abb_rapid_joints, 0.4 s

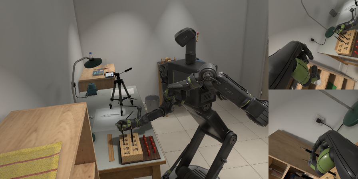R joints -9 7 -14 104 39 7 62, 497 -104 161, 64 73 21, 75 -66 0, 0, tips 18 37 106, 19 52 108, 7 45 63, -10 43 56, -22 42 51. L joints 51 76 -11 119 111 -76 -25, 390 274 417, 34 -12 -93, -40 88 -26, 10, tips 18 -29 106, 18 -64 108, 7 -44 74, -10 -40 66, -21 -39 60. Torso joints 412. Base. Camera 952 1002 837, -43 -83 -34, -87 48 -8
T_ROB_R: MoveAbsJ [-8.7,7.0,-14.1,104.0,39.1,7.4,62.3], vmax, fine, tool0;
T_ROB_R: g_MoveTo 0.0;
T_ROB_R: Set_thumb [17.6,36.9,106.2];
T_ROB_R: Set_index [19.2,51.8,108.4];
T_ROB_R: Set_middle [6.6,44.7,63.0];
T_ROB_R: Set_ring [-10.1,42.8,56.3];
T_ROB_R: Set_little [-21.9,41.8,51.1];
T_ROB_L: MoveAbsJ [50.7,76.1,-10.7,118.7,111.2,-76.4,-25.3], vmax, fine, tool0;
T_ROB_L: g_MoveTo 9.5;
T_ROB_L: Set_thumb [17.7,-29.5,106.4];
T_ROB_L: Set_index [17.9,-64.2,107.5];
T_ROB_L: Set_middle [6.5,-43.8,74.1];
T_ROB_L: Set_ring [-9.7,-40.1,66.0];
T_ROB_L: Set_little [-21.0,-38.7,59.6];
Set_torso [412.4];
Set_base [0.0,0.0,0.0];

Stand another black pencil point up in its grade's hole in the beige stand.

T_ROB_R: MoveAbsJ [-8.6,7.6,-14.9,102.2,39.0,9.7,62.7], vmax, fine, tool0;
T_ROB_R: Set_thumb [19.5,47.0,102.0];
T_ROB_R: Set_index [22.0,39.5,98.9];
T_ROB_R: Set_middle [6.5,44.0,63.6];
T_ROB_R: Set_ring [-10.6,42.6,56.2];
T_ROB_R: Set_little [-21.5,41.7,51.4];
T_ROB_L: g_MoveTo 9.8;
T_ROB_L: Set_thumb [17.7,-29.2,106.3];
T_ROB_L: Set_index [17.9,-64.1,107.5];
T_ROB_L: Set_middle [6.5,-43.3,73.7];
T_ROB_L: Set_ring [-9.8,-40.1,66.1];
T_ROB_L: Set_little [-20.7,-38.7,59.6];
Set_base [-0.1,-0.1,0.0];
